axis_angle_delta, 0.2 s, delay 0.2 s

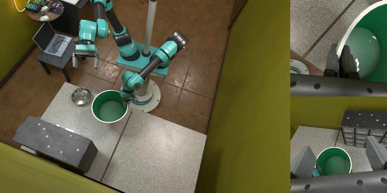R 662 -196 584, 88 23 -42, 24 -97 -3, 94. L 657 15 226, 58 6 -81, 44 -86 25, 7. Camera 1168 176 1408, -46 -4 -89, -25 96 8

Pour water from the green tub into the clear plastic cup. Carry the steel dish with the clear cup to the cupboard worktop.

right position: 0.0 0.0 0.0; rotation: -0.63 0.51 -0.59 0.1
left position: 3.0 10.1 -0.3; rotation: -0.42 -0.04 0.91 6.9; gripper: 0.0
